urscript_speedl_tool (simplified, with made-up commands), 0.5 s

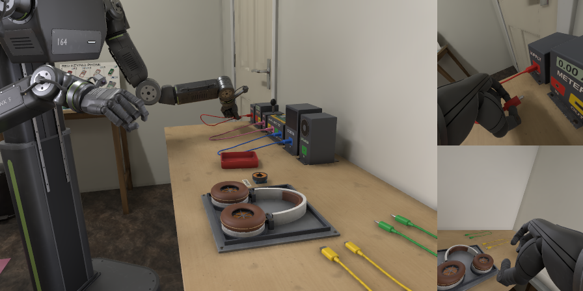R -152 140 618, 66 75 2, 58 -50 -65, 17, tips 14 18 90, 14 60 92, 6 37 62, -8 34 55, -18 33 50. L 71 310 1406, 37 93 9, 23 0 -97, 0, tips 17 -30 90, 15 -48 91, 5 -38 53, -9 -36 47, -18 -35 43. Base. Camera 343, -1 29 96, 100 4 0

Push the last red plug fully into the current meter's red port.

right: speedl(in_tool([0.000, 0.000, 0.000, 0.00, 0.00, 0.00]), a=5)
right: rq_move(200)
right: set_thumb([0.000, 0.000, 0.000])
right: set_index([0.000, 0.000, 0.000])
right: set_middle([0.000, 0.000, 0.000])
right: set_ring([0.000, 0.000, 0.000])
right: set_little([0.000, 0.000, 0.000])
left: speedl(in_tool([0.051, -0.003, 0.037, 0.00, 0.00, 0.00]), a=5)
left: rq_move(255)
left: set_thumb([-0.001, 0.002, 0.001])
left: set_index([0.000, 0.000, 0.000])
left: set_middle([0.000, 0.000, 0.000])
left: set_ring([0.000, 0.000, 0.000])
left: set_little([0.000, 0.000, 0.000])
set_base([0.000, 0.000, 0.000])
